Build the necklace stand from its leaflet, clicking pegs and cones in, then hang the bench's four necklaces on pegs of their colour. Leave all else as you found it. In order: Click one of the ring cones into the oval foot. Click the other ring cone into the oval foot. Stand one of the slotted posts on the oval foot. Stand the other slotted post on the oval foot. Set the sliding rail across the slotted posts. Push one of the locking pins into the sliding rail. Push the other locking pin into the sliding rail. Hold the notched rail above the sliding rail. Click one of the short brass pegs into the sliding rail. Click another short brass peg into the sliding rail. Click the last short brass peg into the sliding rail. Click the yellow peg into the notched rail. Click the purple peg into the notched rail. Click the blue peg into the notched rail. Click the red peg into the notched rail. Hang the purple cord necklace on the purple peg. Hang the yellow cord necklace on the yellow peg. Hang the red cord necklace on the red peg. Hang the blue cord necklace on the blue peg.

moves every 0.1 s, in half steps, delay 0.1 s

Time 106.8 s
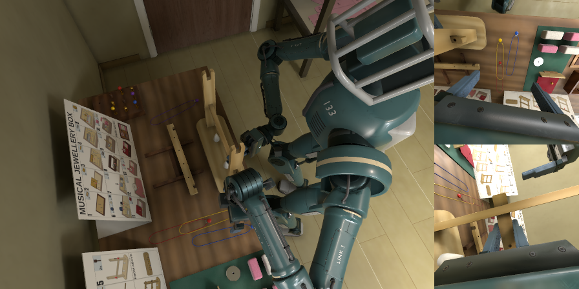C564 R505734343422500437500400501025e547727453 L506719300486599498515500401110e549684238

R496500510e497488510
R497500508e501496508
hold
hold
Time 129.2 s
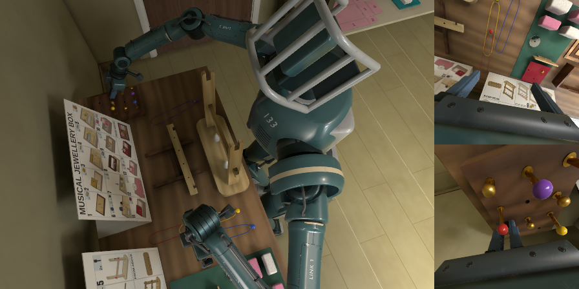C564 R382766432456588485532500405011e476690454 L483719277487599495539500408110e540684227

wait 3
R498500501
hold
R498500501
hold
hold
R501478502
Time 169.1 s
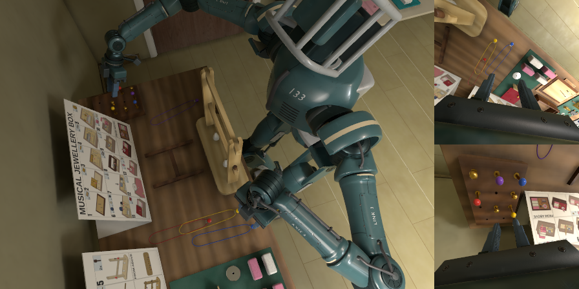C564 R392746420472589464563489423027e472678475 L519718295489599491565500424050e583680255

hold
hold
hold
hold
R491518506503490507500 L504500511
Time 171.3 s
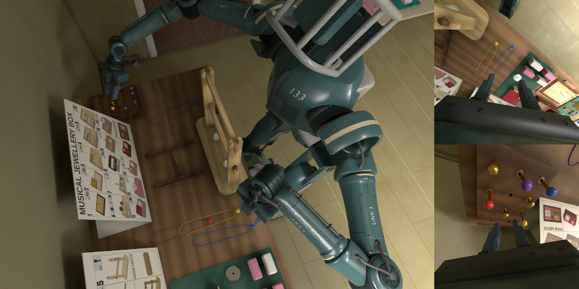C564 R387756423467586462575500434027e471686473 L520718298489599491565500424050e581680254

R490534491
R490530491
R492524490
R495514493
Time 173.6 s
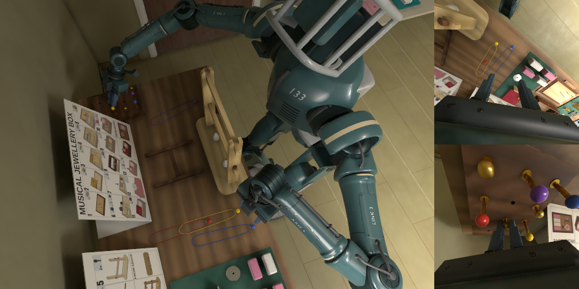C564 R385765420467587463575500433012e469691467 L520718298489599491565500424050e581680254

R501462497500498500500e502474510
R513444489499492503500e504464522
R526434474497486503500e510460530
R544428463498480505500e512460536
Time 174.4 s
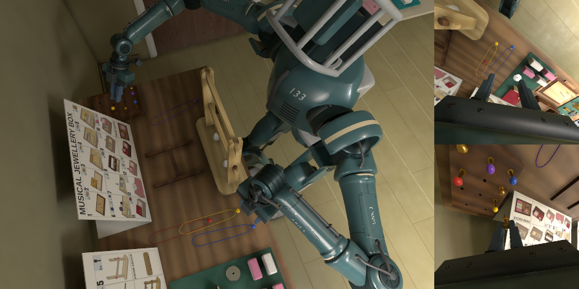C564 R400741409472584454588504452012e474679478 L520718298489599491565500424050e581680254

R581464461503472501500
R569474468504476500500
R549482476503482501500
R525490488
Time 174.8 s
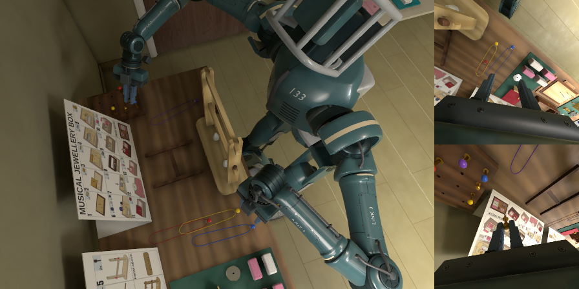C564 R416734401479585452595506470012e477674483 L520718298489599491565500424050e581680254

R509498496
hold
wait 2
B497497502
B491492507
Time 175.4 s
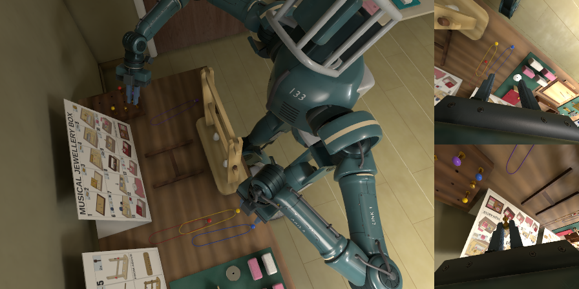C564 R418733400480585451596506472012e478674484 L520718298489599491565500424050e581680254

B485486512
B480480516
B475475520
B471471524
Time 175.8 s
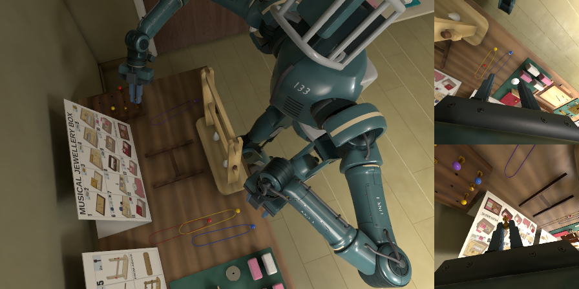C564 R421733402482585451597506475012e478674488 L526718303490599491567500426050e589680262

B467468526
B465466528
B464464529
B464463530
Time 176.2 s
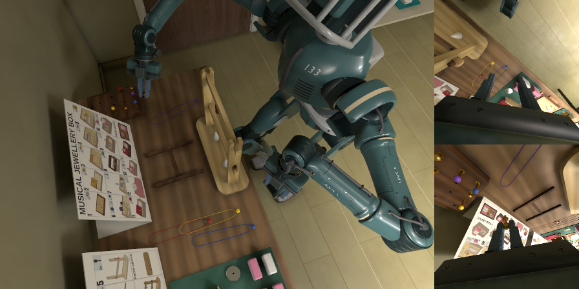C564 R430733409486585449599506484012e479674501 L543718320490599490574500432050e612680287

B464464530
B465465528
B468468526
B471472523
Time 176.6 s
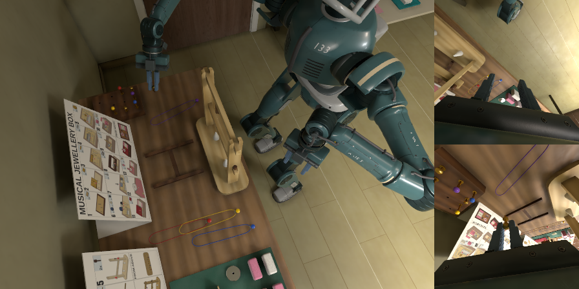C564 R437733417491585448600506493012e478674512 L558718338491599489579500439050e629680311

B476476520
B480481516
B486486512
B492492507
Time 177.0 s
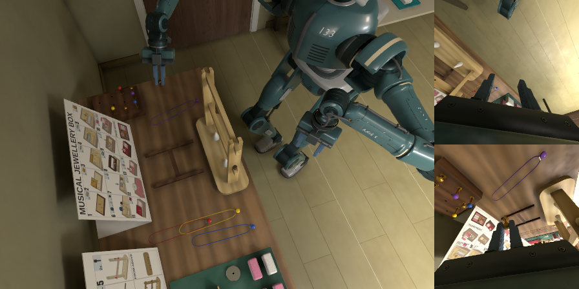C564 R442733422494585448600506498012e477674517 L567718349492599488582500443050e637680323

R499500498
hold
hold
hold
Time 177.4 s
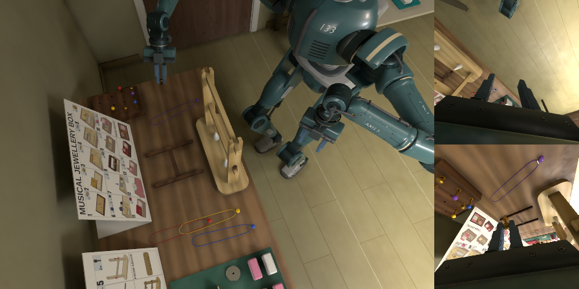C564 R442733422494585448600506499012e477674519 L568718352492599488583500444050e639680326

hold
R523496508505492507500 L483480500497516503495
R550492519511484513500 L466460501493534505500
R572490525516476519500 L450446505491548506500
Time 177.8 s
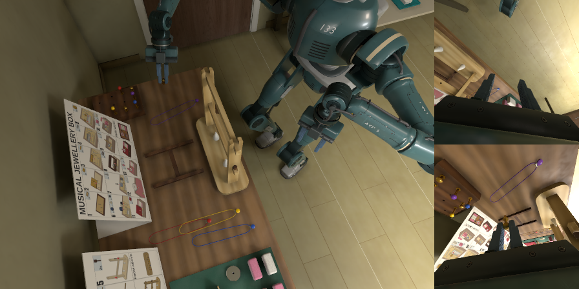C564 R446732424494586450599510504012e478674520 L566715352490599488578500438046e638680326

R588494526520470524500 L440442506491556506500
R595504518524466527500e506480510 L433446511494562502500
R597514511524464527500e499478487 L432454518497562499500
R596524498522462528500 L427460522501564497500
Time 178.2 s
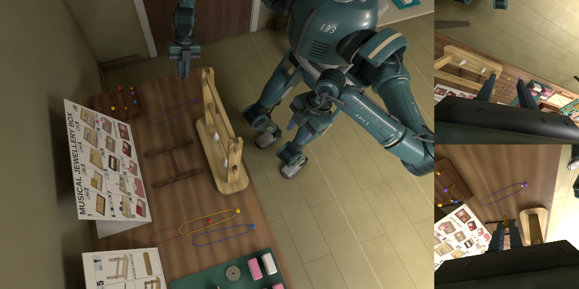C564 R468732429486592463591527532012e480669523 L551703354482598490540498408045e621676324

R593532491520462529500 L425462523504564499500e426480503
R590540482517464528500 L422462526504564499500e430466508
R587544474512464525500 L420462527504564500500e430466513
R580544464508464527500 L418460526505562502500e425478517
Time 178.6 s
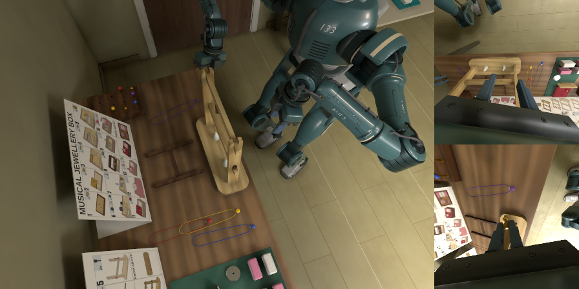C564 R488740425475592469570539559012e476667509 L534694360482598503492501400045e605670325

R577544455505466528500 L416456527507562506500
R570542444501470530500 L418456526506564509500
R565540436497472529500 L422460525506564510500
R558530423489476532500 L428466520507562512500
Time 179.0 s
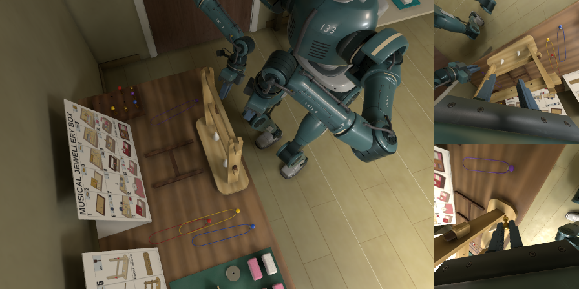C564 R502749415465587464548549573012e474670489 L518686365481597515452505412045e591668329

R551520411481480533500 L435476515508562514500
R543508403472486533500 L446492506510562515500
R537494399465492531500e546540398 L457508500510560515500e481510512
R530480398461494531500e550532409 L469522493510554513500e478520511
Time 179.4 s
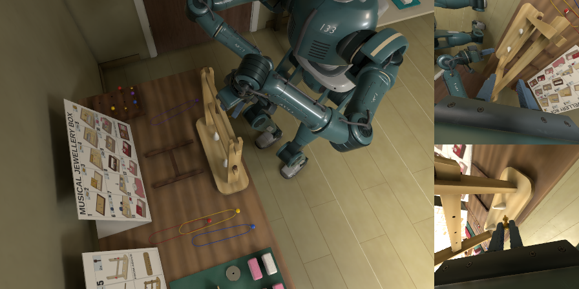C564 R513752396452569446524570568012e479680462 L505682368483593531417504444045e578668336

R526468397458498530500e551530422 L482530488509546512500
R519456400453504527500e556528429 L490524491505528507500
R514444404448508525500
R510440412449508522500
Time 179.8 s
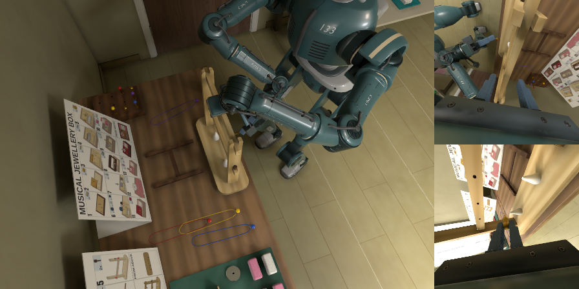C564 R518744373440536429507591540012e491686444 L501687366487591540405500469045e574672337

R504444423454508520500e547528460
R485464446471506514500e517528489
R469484471487502505500e493516509
R472494490
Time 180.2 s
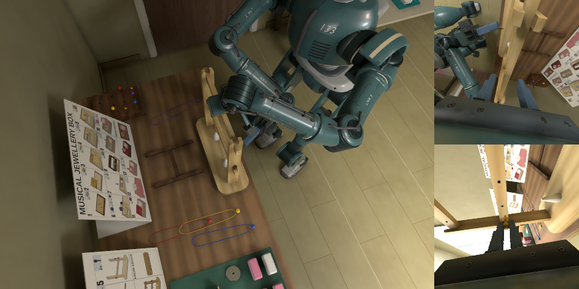C564 R518735359433507426497599513012e500692436 L501687366487591540405500469045e575672337

hold
L502500499
hold
hold
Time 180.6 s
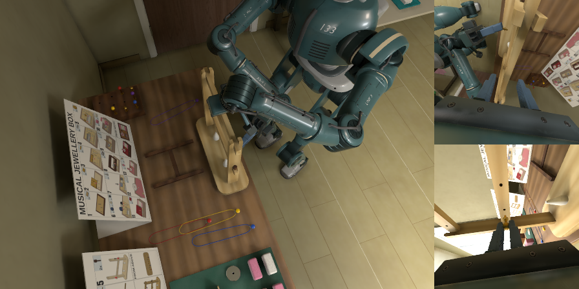C564 R515734358434507425497599512012e499692437 L501686366486591540405500469045e575672337

hold
L496514506
L492528512502500499500
L491536514
L493536516
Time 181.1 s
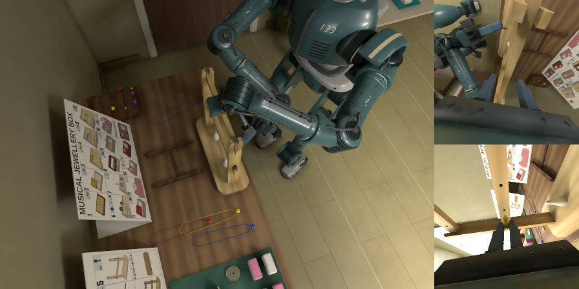C564 R515734358434507426497599512012e499692437 L500690368487590541405500469045e574674337

L495534515
L496530512
L498516507
hold
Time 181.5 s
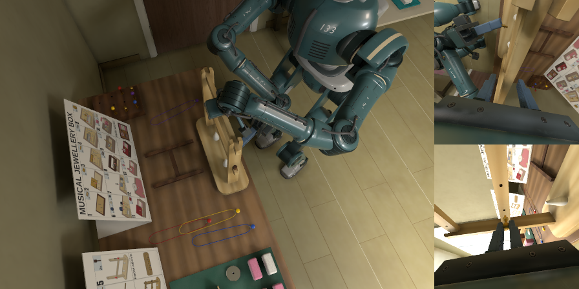C564 R515734358434507426497599512012e498692437 L499697371487590541405500469045e574679337

L500500500
L500500500500500500460
L500500500500500500460
L500500500500500500460
L500500500500500500467
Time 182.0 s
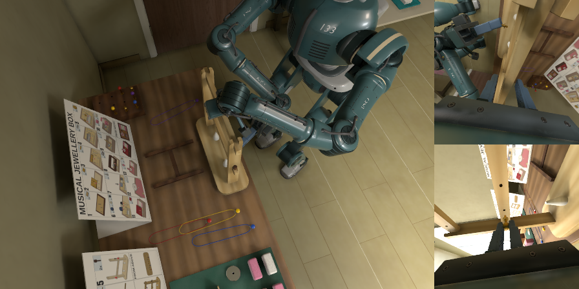C564 R515734358434507426497599512012e498692437 L499697371487590541405500469033e574679337

hold
hold
hold
hold
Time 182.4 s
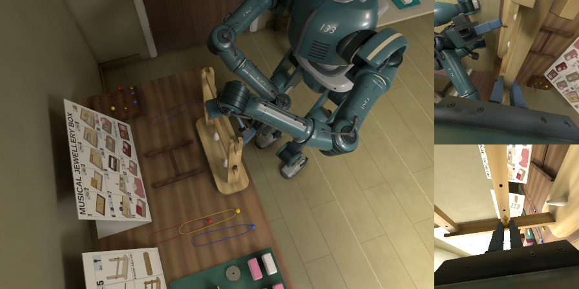C564 R515734358434507426497599512012e498692437 L499697371487590541405500469013e574679337

hold
L500508500
L500516500
L500524500
L497530499499500498500
L497532499
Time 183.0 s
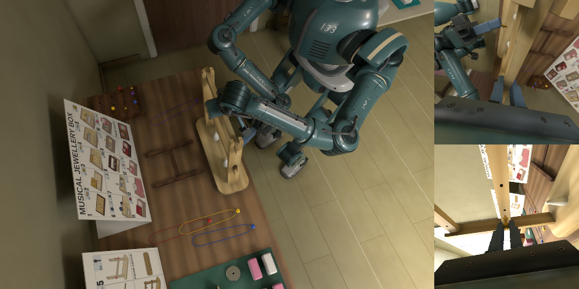C564 R516734358434507426496599512012e499692437 L499697371486590541405499469013e574679337

hold
hold
R487504494501498502500
R479504491501494504500
R477502492
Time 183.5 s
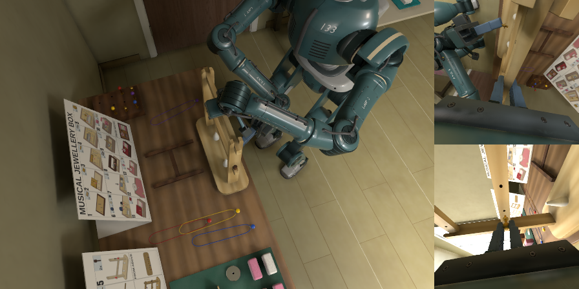C564 R514735358435506424495599512012e497692438 L499697371486590540405499469013e574679337

R483500494
R483500494
R484500493
R490502496
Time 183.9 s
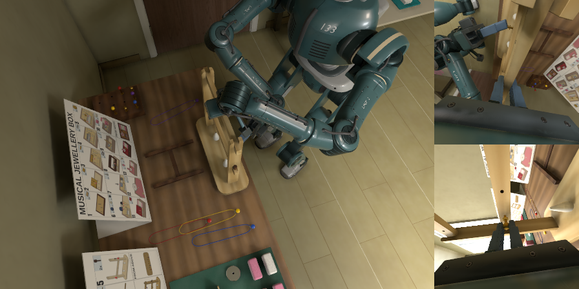C564 R511734357436506424494599512012e496691439 L499697371486590540405499469013e574679337

R490502496
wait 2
R494502496
R496502495
R496500495
R495498498
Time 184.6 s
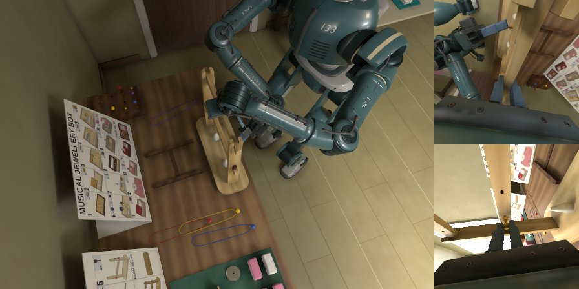C564 R511735357436506424494599512012e496691439 L499697371486590541405499469013e574679337

R496500500
R494502502
R496506500
hold
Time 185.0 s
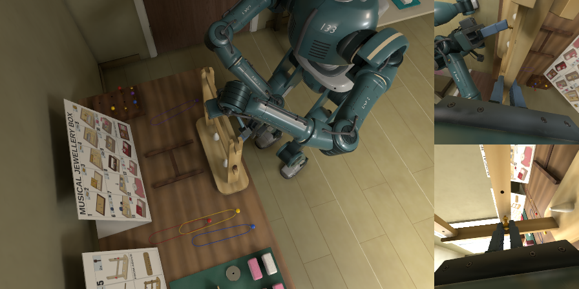C564 R511734357436506424494599512012e496691439 L499697371486590541405499469013e574679337

R493504494
R491502493
hold
hold
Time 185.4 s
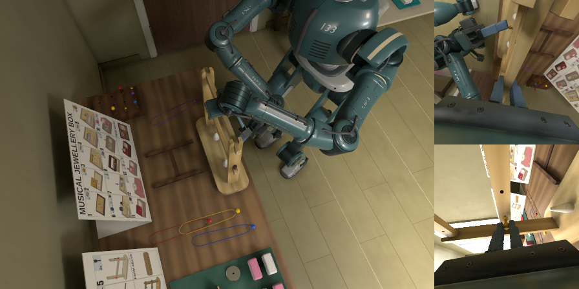C564 R511735357436506424494599512012e496692439 L499697371486590541405499469013e574679337

R488500498 L501532502
R487498499 L503532501
R483498496 L503532501
R476498494 L503532501
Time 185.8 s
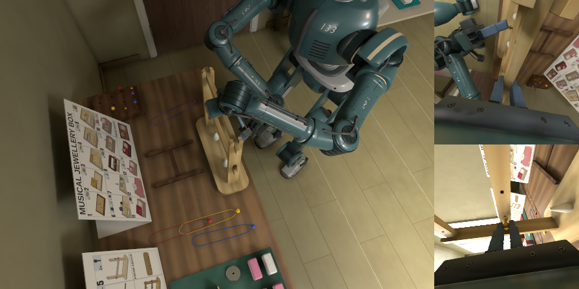C564 R511734357437507423495599513012e495691440 L499697371486590540405499469013e574679337

R469496493 L505532502
R464494495e493488505
R462496496
R462502496
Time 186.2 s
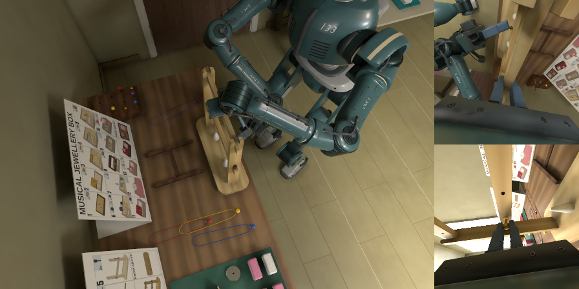C564 R510734357438507422495599513013e495690440 L500697371485590540405498469013e575679337

R471504497 L504534500
R472506494
R472504494
R470502495
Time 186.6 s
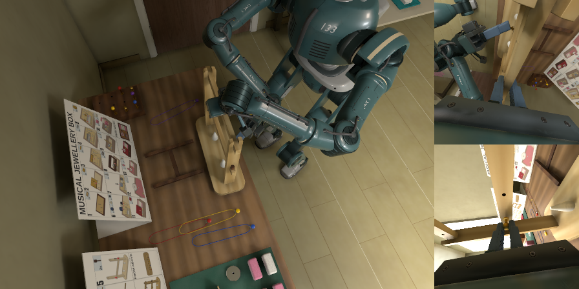C564 R509734357437506422494599512012e495690440 L500697372485590540405497470013e575679337

hold
hold
R487502499 L499534498
R501500504 L496532495
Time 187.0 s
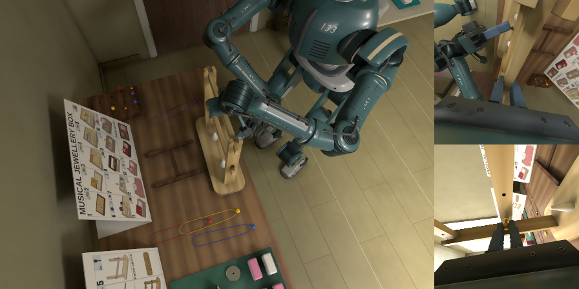C564 R509734357437506422494599512012e495690440 L500697372485590540404497471013e575679337

R513500506 L496532495
R520502507
R527502509
R528500506
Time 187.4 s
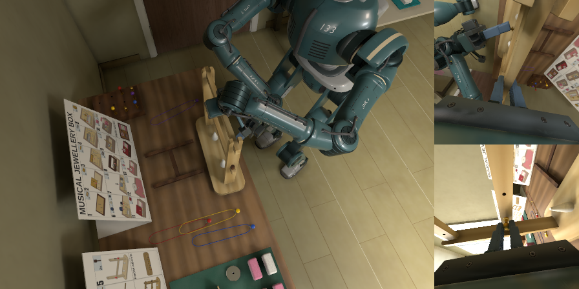C564 R510734358435506424494599512013e496691439 L499697371486590541405499469013e574679337

R506502500
R494504496
hold
hold
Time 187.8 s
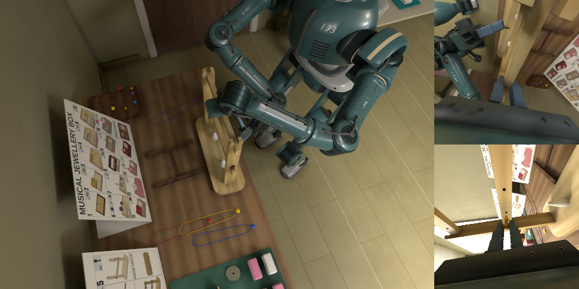C564 R512734358435506424494599512013e496691439 L499697371485590541405499469013e574679337

R497502499
hold
hold
hold
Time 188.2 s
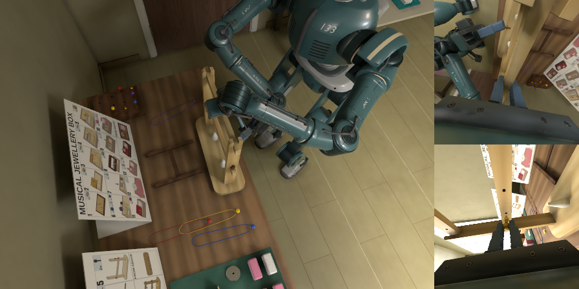C564 R512734358435506424494599512013e496691439 L499697371485590541405499469013e574679337

R496502495
hold
hold
R499504496
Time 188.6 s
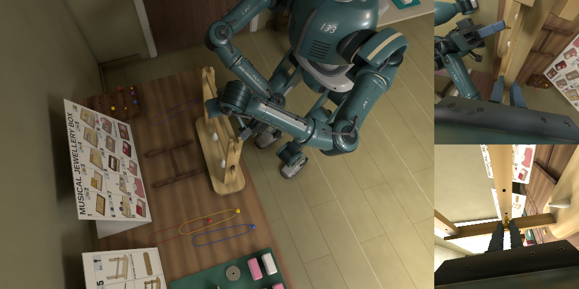C564 R512734358435506424494599512013e496691439 L499697371485590541405499469013e574679337

hold
hold
R504504499501510508500
R508506499503522514500
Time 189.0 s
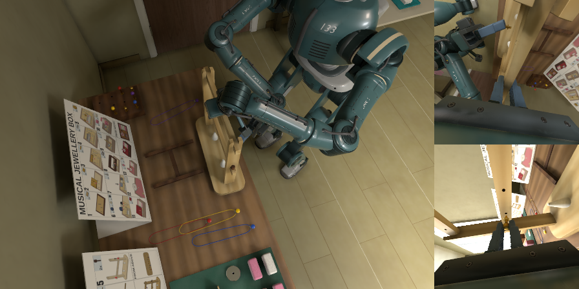C564 R512734358435506424494599512013e496691439 L499697371485590541405498469013e574679337

R507506497505522513500e532532479
R501504497504516509500e522530489
R497504497501510504500
hold
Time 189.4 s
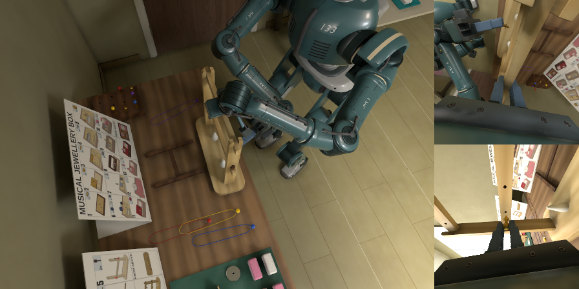C564 R513734358424501435487598516013e503698434 L499697371485590541405499469013e574679337

R499502498500500500500
R497502499
hold
R490502496501502502500
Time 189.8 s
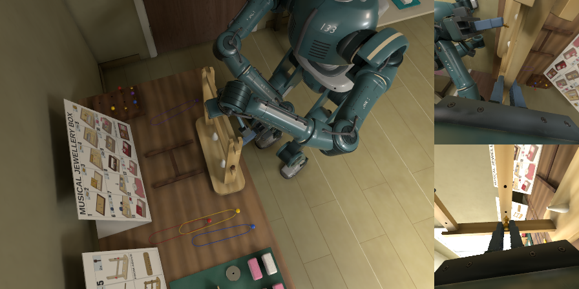C564 R513734358424501435487598516013e503698434 L499697371485590541405498469013e574679337

R484500493501504502500e496508506
R484500493e492516512
R485502495e492514512
R487504494
